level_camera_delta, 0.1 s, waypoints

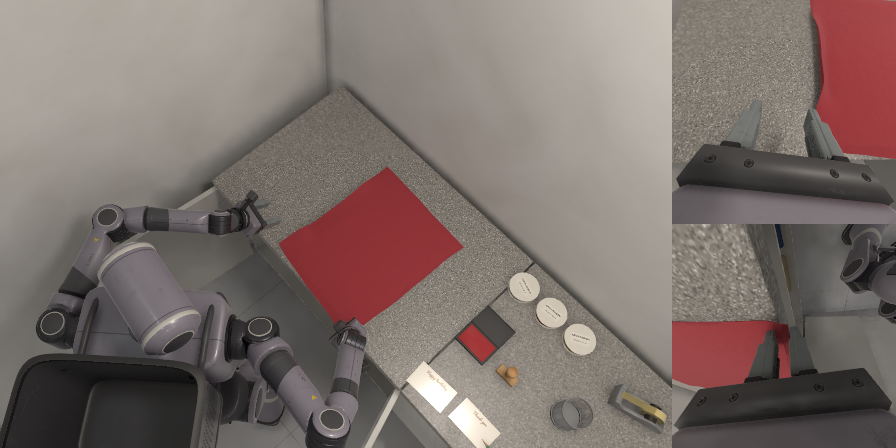R 0 1622 360, -10 91 40, -77 18 -62, 18. L -221 1542 701, 58 68 45, 55 9 -83, 56. Camera 2509, -1 92 39, 100 1 0

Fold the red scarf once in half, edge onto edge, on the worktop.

R499495503499500501499 L500500500
